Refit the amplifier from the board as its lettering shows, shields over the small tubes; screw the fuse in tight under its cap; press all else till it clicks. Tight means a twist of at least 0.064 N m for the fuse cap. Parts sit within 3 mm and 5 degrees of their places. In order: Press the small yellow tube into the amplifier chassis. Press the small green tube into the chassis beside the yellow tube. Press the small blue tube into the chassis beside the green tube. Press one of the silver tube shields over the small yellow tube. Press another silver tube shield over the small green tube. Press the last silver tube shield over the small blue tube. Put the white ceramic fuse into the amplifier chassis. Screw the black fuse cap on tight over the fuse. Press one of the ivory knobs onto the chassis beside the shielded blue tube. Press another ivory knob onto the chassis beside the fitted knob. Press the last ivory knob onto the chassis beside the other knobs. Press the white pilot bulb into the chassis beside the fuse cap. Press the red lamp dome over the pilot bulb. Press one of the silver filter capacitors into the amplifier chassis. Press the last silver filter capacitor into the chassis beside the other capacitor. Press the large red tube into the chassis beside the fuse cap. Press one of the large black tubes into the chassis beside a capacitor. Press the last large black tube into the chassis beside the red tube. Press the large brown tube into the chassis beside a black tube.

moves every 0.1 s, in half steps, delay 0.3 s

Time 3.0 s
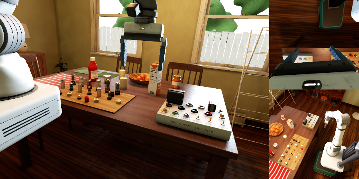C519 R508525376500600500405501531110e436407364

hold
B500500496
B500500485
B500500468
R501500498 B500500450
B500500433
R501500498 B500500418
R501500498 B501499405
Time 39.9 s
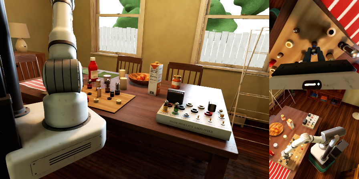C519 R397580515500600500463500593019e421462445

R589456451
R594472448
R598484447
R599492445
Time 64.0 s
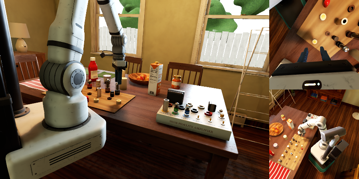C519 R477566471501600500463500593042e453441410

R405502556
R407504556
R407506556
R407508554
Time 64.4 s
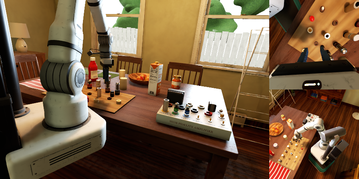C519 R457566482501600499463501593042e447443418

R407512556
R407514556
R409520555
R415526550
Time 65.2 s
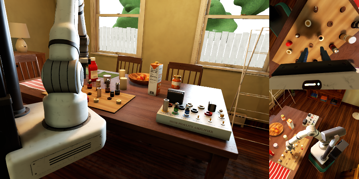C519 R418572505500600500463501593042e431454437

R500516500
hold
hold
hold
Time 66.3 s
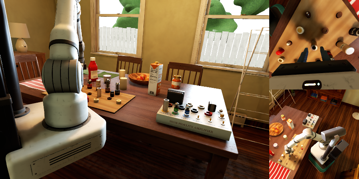C519 R413580508500600500463500593042e429458442

R500530500
R500520500
hold
hold
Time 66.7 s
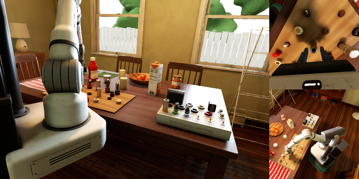C519 R413587508500600500463500593042e428461446

R500500500500500500460
R500500500500500500460
R500500500500500500460
R500500500500500500464
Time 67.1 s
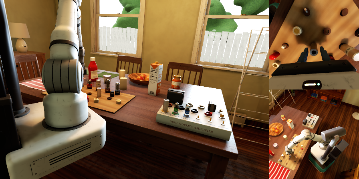C519 R413589508500600500463500593042e428462447

hold
hold
hold
hold
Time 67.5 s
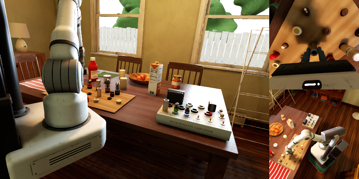C519 R413589508500600500463500593026e428462447

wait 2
R500482500
R501460498
R510432492
R524414486
R546412475
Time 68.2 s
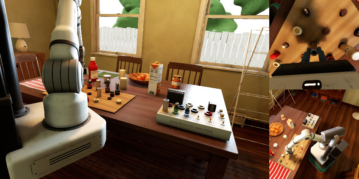C519 R413585508500600500463500593025e428460444

R563422463
R579438457
R589452451
R592464448
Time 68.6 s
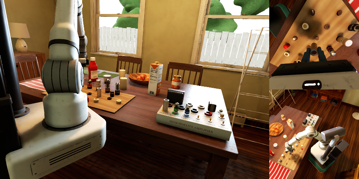C519 R422567503499600500463499593025e434450432

R595472446
R597478445
R599484445
R599488445
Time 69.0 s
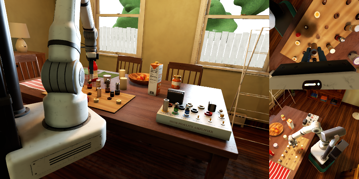C519 R441559492499600500463499593025e443443418

R599492445
R599494445
R600496443
R600500443
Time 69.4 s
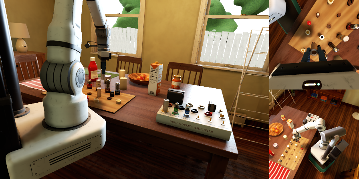C519 R462556480499600500464500593025e449440408

R599500445
R599500445
R600500443
R601502444
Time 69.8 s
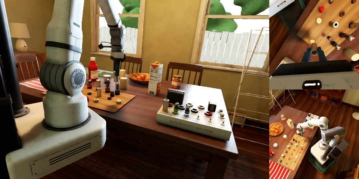C519 R483555468499600500463500593025e453438402

R601502446
R601502446
R601502444501500498500
R601502444
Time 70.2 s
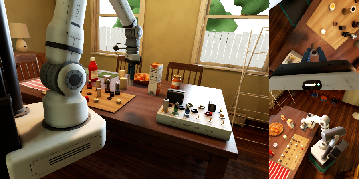C519 R504555455499600500463500593025e459439399

R601502446
R601502446
R601504444
R601506444
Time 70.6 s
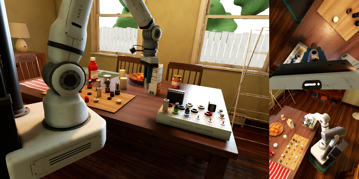C519 R525556443499600501463499593025e467440399

R599508445
R589510451
R575514459
R545522477
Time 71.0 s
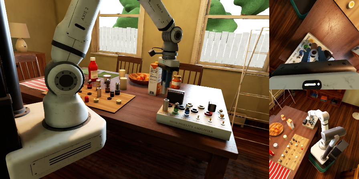C519 R546557431499600500463499593025e478444398

R517526492
R502518499
R500506500
hold
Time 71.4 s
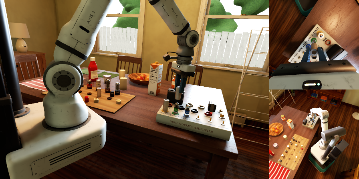C519 R556561426500600500464500593025e486447398

hold
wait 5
R498504499
R498508499499500502500
R501510498
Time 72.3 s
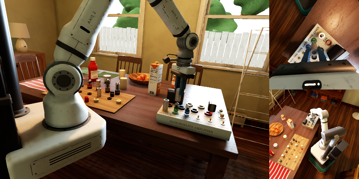C519 R556561426500600500463500593025e487447398

R501510498
R500510500
R500512500
R500524500
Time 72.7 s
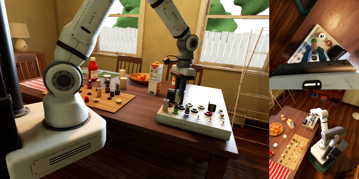C519 R556564425499600500463500593025e488448399

R500536500
R500542500
R500540500
R498530499
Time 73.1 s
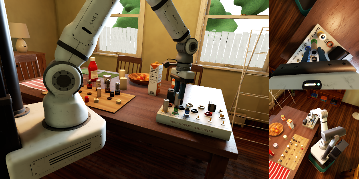C519 R556569425499600500463500593025e491450400

R500520500
R500516500
R500516500
R500516500
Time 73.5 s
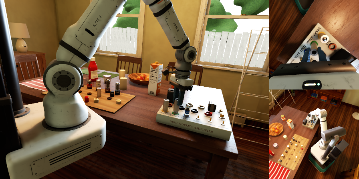C519 R556575425499600500463500593025e494452401

R500514500
R500518500
R500522500
R498520499
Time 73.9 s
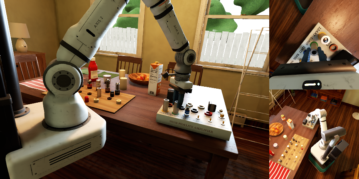C519 R556578425499600500463500593025e496453402

hold
hold
R500506500
R500498500
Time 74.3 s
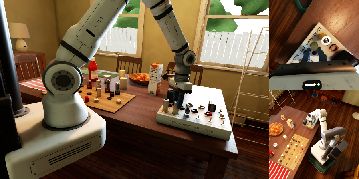C519 R556579425500600500463500593025e496453402

R500496500
hold
hold
hold
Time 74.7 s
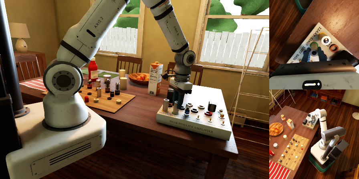C519 R556579425499600500463500593025e496453402

hold
hold
R500500500500500500512
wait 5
R500484500
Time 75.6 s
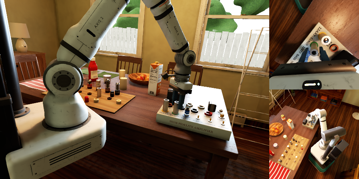C519 R556579425499600500463500593037e496453402

R500468500
R498454499
R493450502500500500505
R471460517
R443476535
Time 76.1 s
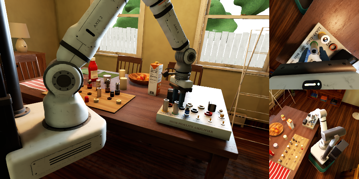C519 R556574425500600500463500593037e493451401

R423486548
R414492554
R409496555
R409496555
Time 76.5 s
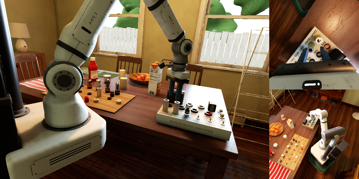C519 R548567431500600500463500593042e484446401

R409498555
R409498555
R409500555
R409498557
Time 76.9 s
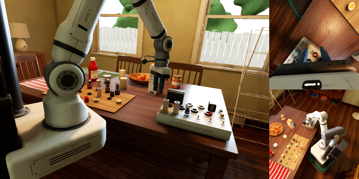C519 R529566442500600499463500593042e473443404

R409500557
R411500557
R411500555
R409500555
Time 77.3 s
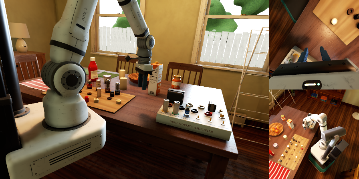C519 R510566455500600500463500593042e465441406

R409502557
R409504557
R411504557
R411506557
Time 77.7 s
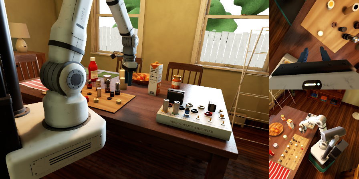C519 R490566466500600500463500593042e458441410

R409510557
R409514555
R413520556
R418528553
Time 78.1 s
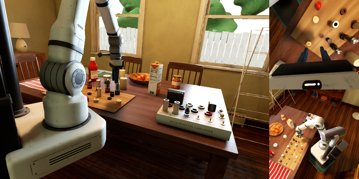C519 R471567479500600500463500593042e452443417

R433540543
R453548529
R478542515
R494532507500500500500
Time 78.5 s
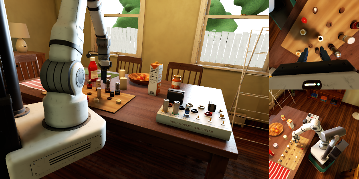C519 R453572490500600500463500593042e447447427

R500516500
R500506500
R500500500
hold
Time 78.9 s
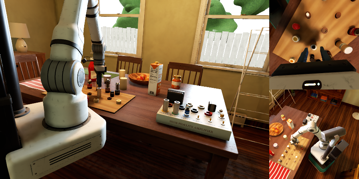C519 R449580493500600499463500593042e446450433

hold
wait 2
R501508498
R501520498
R501532498
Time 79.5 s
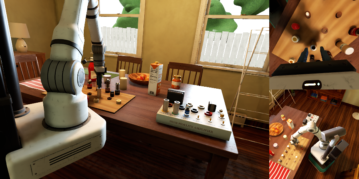C519 R449580493500600500463500593042e446450433

R500536500
R500528500
R500518500
R499510498
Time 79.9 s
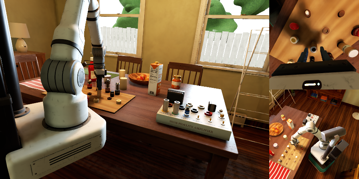C519 R449586492500600500463500593042e446453437

hold
R500500500
R500498500500500500460
R500498500500500500460
